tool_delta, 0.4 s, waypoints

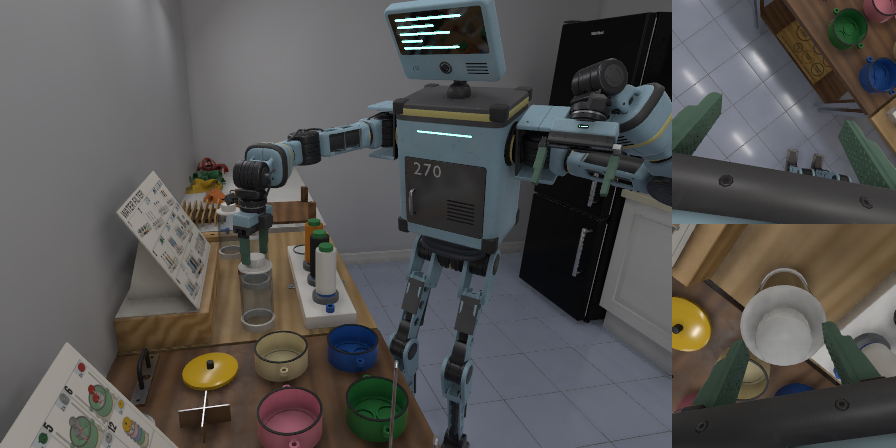R -202 448 1020, -1 100 0, 39 0 92, 70. L 452 199 811, -28 90 -34, -79 -1 62, 110. Base. Camera 654, 0 33 94, 100 -1 0

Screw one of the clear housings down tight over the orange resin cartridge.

R500500509500500500500 L500500500 B500500500
